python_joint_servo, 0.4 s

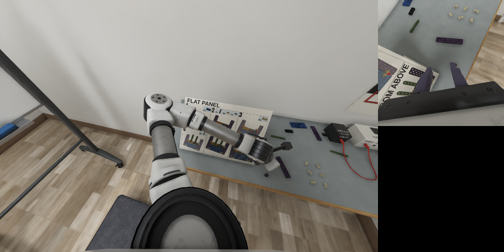R joints -23 91 105 136 134 57 -62, 530 -353 128, 26 -56 -78, -92 -40 -2, 42. Torso joints 679. Base. Camera 248 0 687, 65 0 -76, 0 -100 0
arm.servo_j([-0.395, 1.597, 1.829, 2.378, 2.341, 0.987, -1.073])
arm.gripper.move(0.042)
torso.move(0.679)
base.move(0.000, 0.000, 0.000)

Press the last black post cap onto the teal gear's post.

arm.servo_j([-0.258, 1.429, 1.974, 2.284, 2.580, 1.039, -1.170])
torso.move(0.678)
